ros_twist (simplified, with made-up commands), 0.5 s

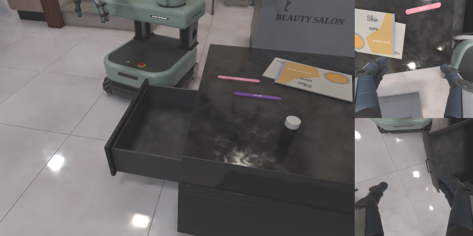R 524 56 631, 0 2 -100, 0 100 2, 112, tips 0 -65 146, 12 64 147, -12 64 147. L 223 683 683, 0 0 -100, 2 -100 0, 113, tips 0 66 146, 12 -64 147, -12 -64 147. Camera 1281 804 944, -69 -33 -64, -44 90 1

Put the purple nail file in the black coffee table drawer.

right_twist: {linear: {x: 0.049, y: 0.063, z: -0.140}, angular: {x: 0.60, y: 0.01, z: 0.03}}
right_gripper: {position: 0.081}
right_thumb: {thumb_x: 0.000, thumb_y: 0.020, thumb_z: 0.000}
right_index: {index_x: 0.000, index_y: -0.037, index_z: -0.001}
right_middle: {middle_x: 0.000, middle_y: -0.037, middle_z: -0.001}
left_twist: {linear: {x: 0.097, y: 0.002, z: -0.061}, angular: {x: 0.00, y: 0.00, z: 0.64}}
left_gripper: {position: 0.082}
left_thumb: {thumb_x: 0.000, thumb_y: -0.020, thumb_z: 0.001}
left_index: {index_x: 0.000, index_y: 0.037, index_z: 0.001}
left_middle: {middle_x: 0.000, middle_y: 0.037, middle_z: 0.001}
